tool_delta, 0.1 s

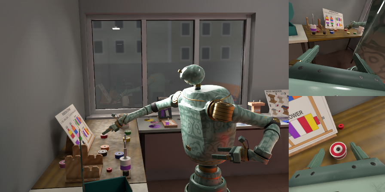R -334 553 1779, -83 54 15, 18 0 98, 82. L 380 475 1121, -84 15 52, 53 4 85, 110. Base. Camera 1419, 0 14 99, 100 2 0

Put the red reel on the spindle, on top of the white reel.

R491499517 L500500500 B500500500
